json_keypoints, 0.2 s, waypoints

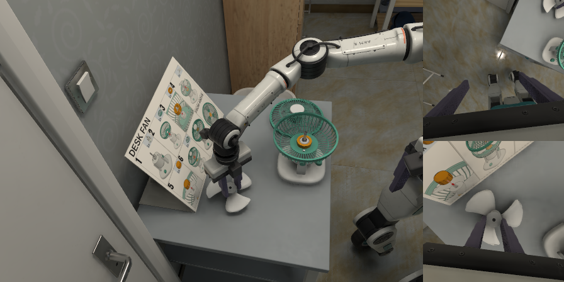R 616 -270 43, 1 0 -100, -97 -24 0, 36. L 361 94 326, 0 0 -100, 0 -100 0, 128. Base. Camera 754 259 926, -13 -63 -76, -94 33 -12
{"right": {"points": [615.4, -269.9, 162.7, 643.3, -263.6, 42.8, 588.9, -277.1, 42.6]}, "left": {"points": [361.0, 93.9, 446.1, 360.9, 19.7, 326.2, 361.0, 167.7, 326.1]}, "base": [0.0, 0.0, 0.000]}

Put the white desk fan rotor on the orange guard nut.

{"right": {"points": [608.7, -271.5, 198.7, 618.0, -268.6, 78.7, 598.8, -274.3, 78.7]}, "left": {"points": [360.8, 93.9, 446.2, 360.7, 19.7, 326.3, 360.8, 167.7, 326.1]}, "base": [-0.3, 0.0, 0.000]}
